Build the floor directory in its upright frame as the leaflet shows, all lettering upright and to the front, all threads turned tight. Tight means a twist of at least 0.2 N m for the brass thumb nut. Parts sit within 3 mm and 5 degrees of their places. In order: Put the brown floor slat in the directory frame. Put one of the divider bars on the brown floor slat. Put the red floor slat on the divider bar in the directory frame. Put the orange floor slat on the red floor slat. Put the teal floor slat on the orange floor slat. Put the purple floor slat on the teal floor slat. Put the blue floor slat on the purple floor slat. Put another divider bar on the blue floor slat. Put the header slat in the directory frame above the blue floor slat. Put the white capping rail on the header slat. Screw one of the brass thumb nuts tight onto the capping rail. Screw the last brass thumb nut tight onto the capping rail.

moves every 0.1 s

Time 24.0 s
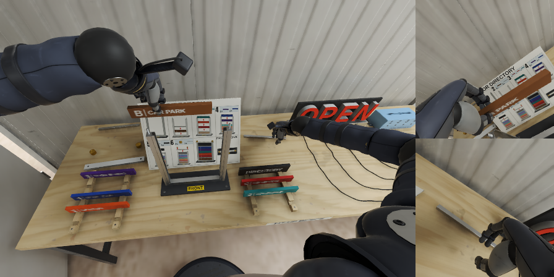C549 R583661387500600500508500600026t515526624i524567625m506567625r490540566l479539560e614574300 L469574339501600507509507401006t516464624i525444625m508443625r491466565l479460553e393538282 E483549

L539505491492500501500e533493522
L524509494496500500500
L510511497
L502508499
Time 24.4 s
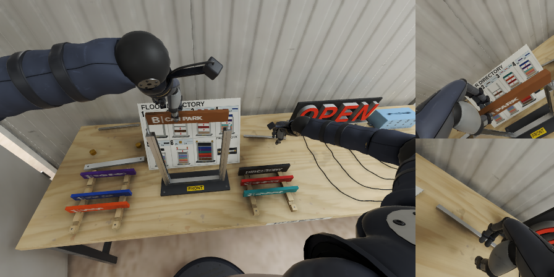C549 R583661387500600500508500600026t515526624i524567625m506567625r490540566l479539560e614574300 L478578337500600501509501400006t516464624i525444625m508443625r491466565l479460553e402537289 E483549

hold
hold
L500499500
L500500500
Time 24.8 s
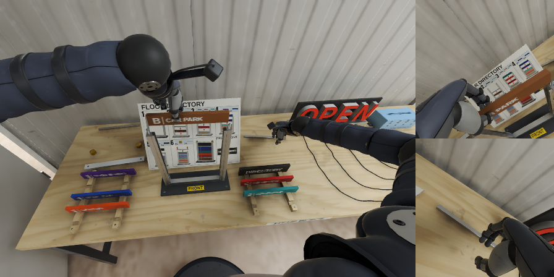C549 R583661387500600500508500600026t515526624i524567625m506567625r490540566l479539560e614574300 L478578337500600501509501400006t516464624i525444625m508443625r491466565l479460553e402538289 E483549

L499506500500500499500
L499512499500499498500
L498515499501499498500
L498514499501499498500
